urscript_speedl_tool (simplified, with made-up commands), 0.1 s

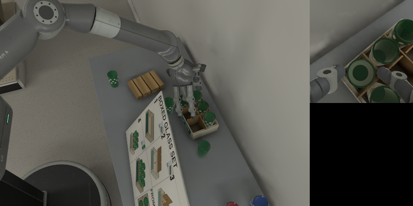R 157 876 604, 48 86 -19, -37 0 -93, 51, tips 0 -38 176, 30 117 163, 0 36 178, -30 115 164. Camera 964, -1 84 54, 100 2 0

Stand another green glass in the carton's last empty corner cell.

speedl(in_tool([0.005, -0.001, -0.008, 0.00, 0.00, 0.00]), a=5)
rq_move(168)
set_thumb([0.000, 0.000, 0.000])
set_index([0.000, 0.000, 0.000])
set_middle([0.000, 0.000, 0.000])
set_ring([0.000, 0.008, -0.009])
